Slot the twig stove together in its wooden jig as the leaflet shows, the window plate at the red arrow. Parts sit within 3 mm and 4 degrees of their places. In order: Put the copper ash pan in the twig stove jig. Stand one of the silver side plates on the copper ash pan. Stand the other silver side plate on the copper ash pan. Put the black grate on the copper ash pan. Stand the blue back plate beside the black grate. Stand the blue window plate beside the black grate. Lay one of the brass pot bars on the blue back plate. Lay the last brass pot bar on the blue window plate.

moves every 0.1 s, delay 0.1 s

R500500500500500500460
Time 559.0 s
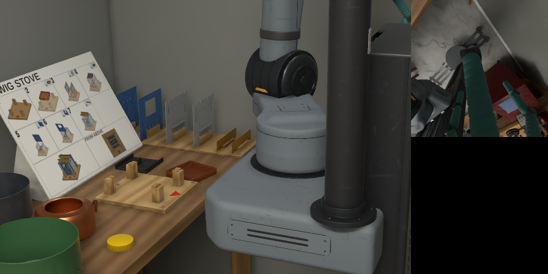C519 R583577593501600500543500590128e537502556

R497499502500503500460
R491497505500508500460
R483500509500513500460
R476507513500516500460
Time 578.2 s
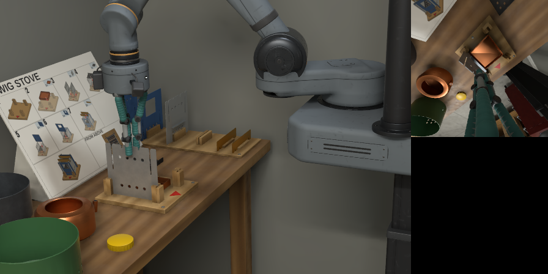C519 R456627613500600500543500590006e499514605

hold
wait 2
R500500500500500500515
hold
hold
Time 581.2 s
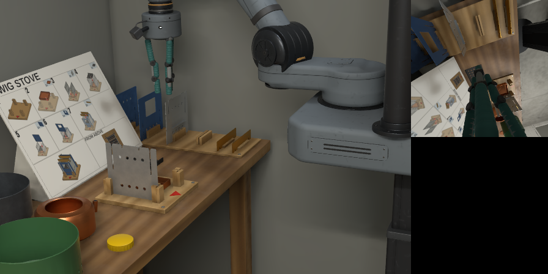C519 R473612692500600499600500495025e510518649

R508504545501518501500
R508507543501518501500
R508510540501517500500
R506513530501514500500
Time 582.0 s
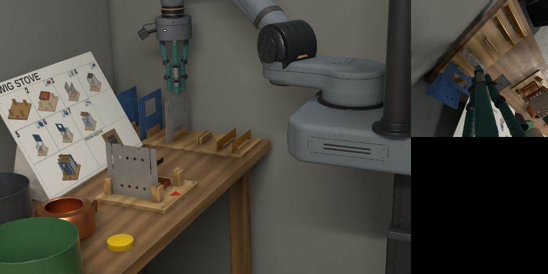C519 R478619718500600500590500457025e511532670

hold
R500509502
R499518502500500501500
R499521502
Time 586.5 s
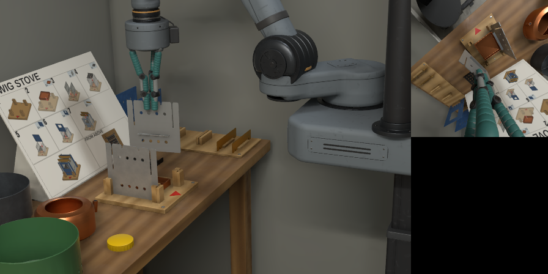C519 R467610639499600500465500406006e511511609

R499507493499505500500
hold
R501499500500500500500
hold
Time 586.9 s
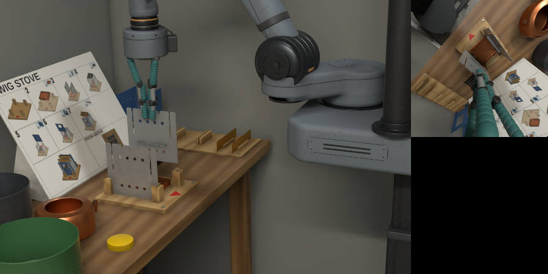C519 R466613634499600500457500410006e511511607

hold
R499505501501500500500
R499511501
R500512500501500500500
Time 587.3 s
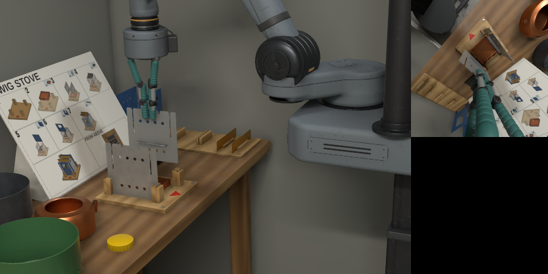C519 R466614635499600501457500410006e510511607

R500510500
R500510500
R500511500
R500515500
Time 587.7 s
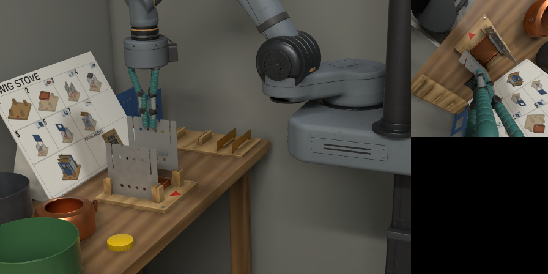C519 R466619635499600502457501410006e508513607

R500517500
R500515500
R500510500
R500504500
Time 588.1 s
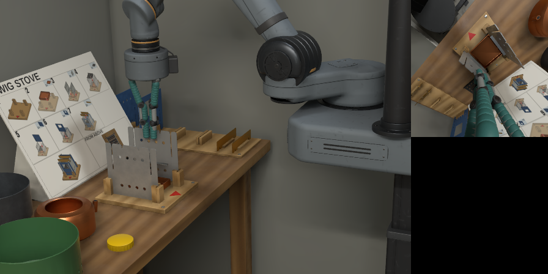C519 R466626635499600502457501410006e505516609

hold
hold
R500500500500501500515
hold
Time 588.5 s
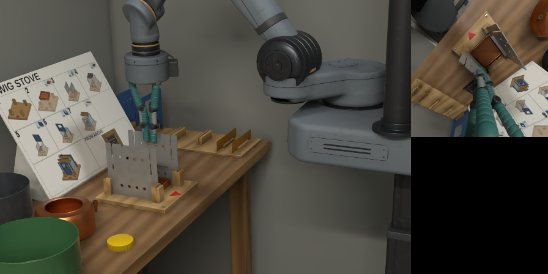C519 R466627635499600502457501410006e505516609

R500500499500500500500
hold
hold
hold
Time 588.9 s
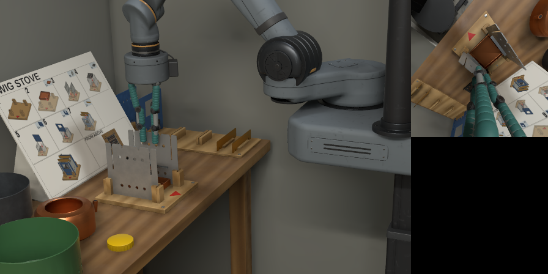C519 R466627635499600502456501410021e505516609

hold
hold
R500489500500500500504
R500478501500499500500
R500473503500495500500
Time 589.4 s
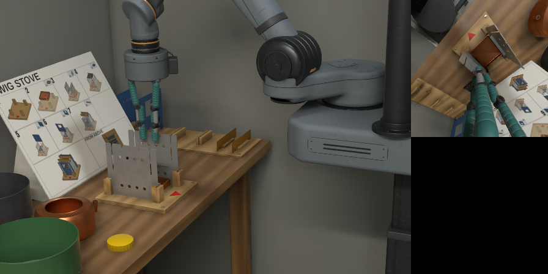C519 R466625634499600502456501410022e506515608

R499475505500491500500
R496483510500486500500
R494492514500484499500
R493500518499483499500
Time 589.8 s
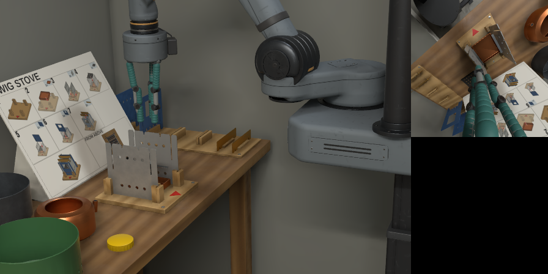C519 R465615638499600502472502404025e509512608

R492506522499482500500
R491510523500482500500
R491513524500482500500
R490516525500483500500
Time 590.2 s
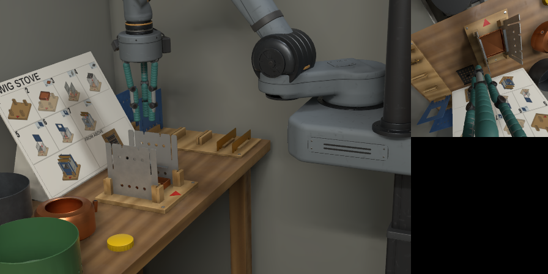C519 R461618647500600501498501400025e505515616

R490518525500483501500
R491519525500483501500
R491521525500483501500
R491524524500482501500
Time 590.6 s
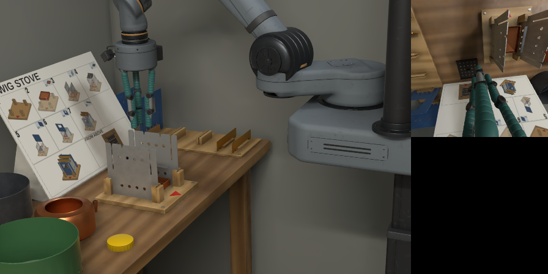C519 R458625657500600501521501402025e499521626

R491527523500482501500
R492531520500483501500e487524519
R494534517500484501500
R496531511500488501500
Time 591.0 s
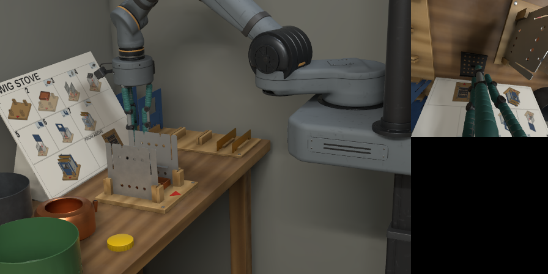C519 R454638667500600500549500413025e493530636

R498525506501492501500
R499514502501496501500
hold
hold
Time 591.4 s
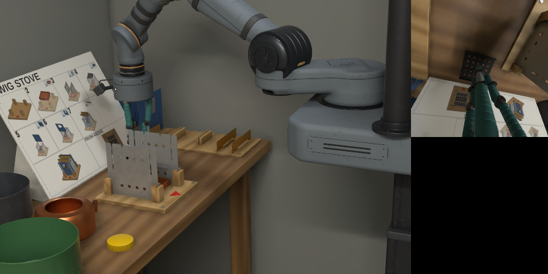C519 R453647670500600500558500419025e490537640

hold
R499508501
R499516501
R500519501
